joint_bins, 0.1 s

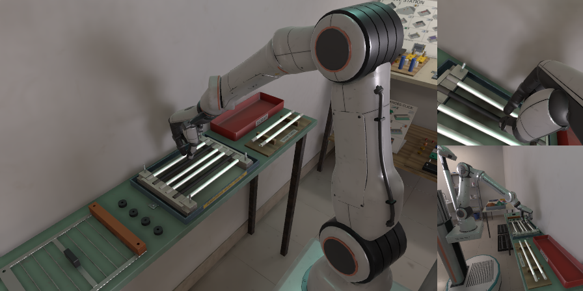R joints 16 10 118 23 17 -40, 636 -120 929, 3 -1 -100, 100 -9 4, 0, tips 21 52 177, 23 80 178, 9 62 106, -14 57 94, -30 55 85. Torso joints 477. Base. Camera 2 470 1570, 53 -62 -58, -77 -64 -2

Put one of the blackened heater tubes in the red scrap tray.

127 129 129 131 126 127 0 128 128 128 128 128 128 128 128 128 128 128 128 128 128 128 128 128 128 128
